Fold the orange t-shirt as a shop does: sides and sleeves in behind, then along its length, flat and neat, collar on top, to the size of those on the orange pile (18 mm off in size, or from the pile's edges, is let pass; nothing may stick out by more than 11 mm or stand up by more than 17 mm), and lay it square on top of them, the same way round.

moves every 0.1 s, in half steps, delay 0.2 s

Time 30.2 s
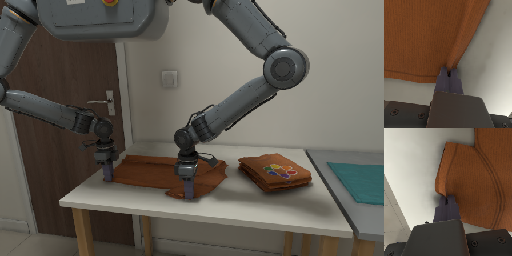C515 R496616446500600500516500599002e560506413 L415616483500600500483500401004e343519447

Re520500552
Re518500553
Re515500552
Re511498553
Re509498554
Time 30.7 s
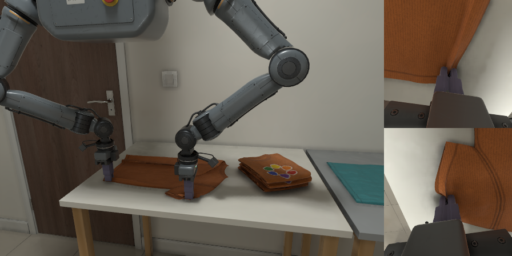C515 R496616445500600500516500599002e565506424 L415616483500600500483500401004e343519447

Re508498554
Re506498555
R503494501e507494540 L499500503
R503478503e511490515 L499496503
R503470503e513486500 L501492502
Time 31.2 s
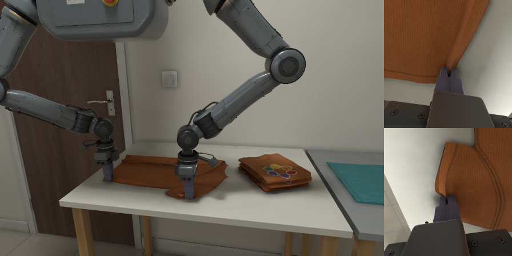C515 R496616446500600500516500599002e567505441 L415616483500600500483500401004e343519447

R501468504 L500490500
R501470508498500501500 L501490502496500501500
R502470512494502502500 L501490504494500502500
R505470515492500501500 L504490505492500501500
R503472516492500501500 L502490506492500501500
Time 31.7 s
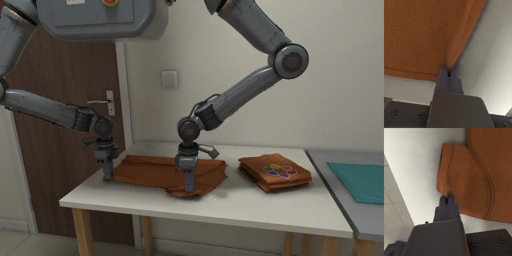C515 R496608447499600499517501599002e571502440 L415614484500600498483498401004e345519445

R502474518490500501500 L500492506492500503500
R503474522490500501500 L501492508491500503500
R506474525490500501500 L503492508490500501500
R508476525490500501500 L503492508490500501500
R506478525490500501500 L501492508491500503500
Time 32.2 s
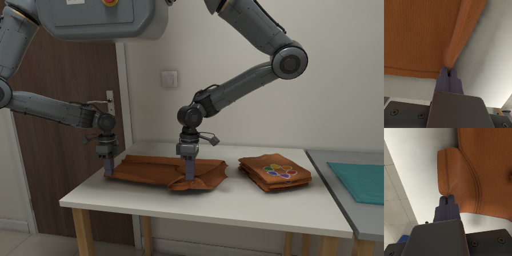C515 R497600452498600491517509598002e570502441 L415611485498600491483491402004e352521438

R505478528490498501500e495502542 L501492510491500503500
R508480531490498501500e496498546 L501494510492500503500
R509482533492500501500e496498539 L502494512492500503500
R506484532490500501500e497496541 L501494510491500503500
R509486533490500501500e499490547 L503494509490500501500
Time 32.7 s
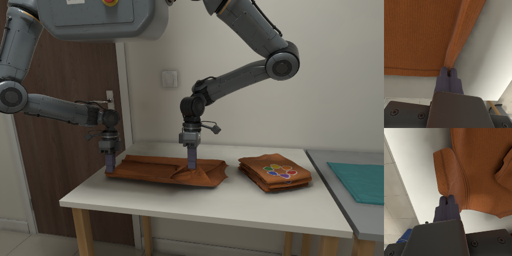C515 R499593461497598482516519597002e569502452 L416609488497598482483482403004e367523433

R508488535490500501500e500484551 L504496511490500501500
R506490536490500501500e498484551 L502496512491500503500
R508492537490500501500e499480549 L503496514492500503500
R508494537492500503500e499480547 L502496512492500501500
R508496537492500503500e496480546 L502498512490500501500
